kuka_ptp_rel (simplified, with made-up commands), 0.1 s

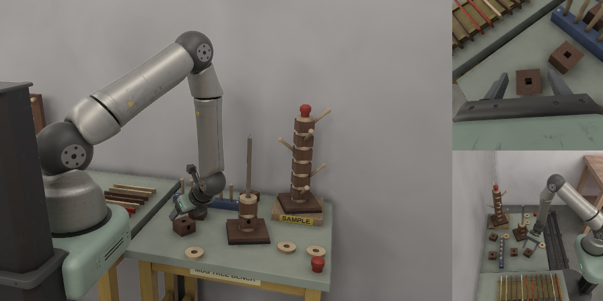R joints 35 56 -2 122 89 45 3, 444 -104 787, 41 56 -72, 80 -59 0, 75. Torso joints 574. Base. Camera -635 -524 1391, 92 24 -32, 25 -97 1

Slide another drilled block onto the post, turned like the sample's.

PTP_REL {A1 0.08, A2 0.48, A3 0.03, A4 -0.23, A5 0.19, A6 -0.02, A7 -0.35}
